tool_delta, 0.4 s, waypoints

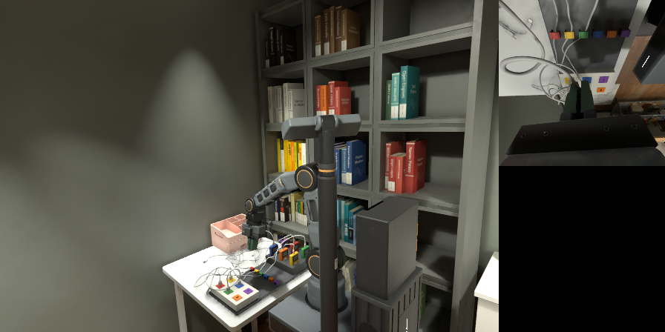R -23 587 1183, -13 98 -15, 78 0 -63, 3. Base. Camera 762, -1 18 98, 100 6 0

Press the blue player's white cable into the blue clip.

R504566555499523499501 B500500500
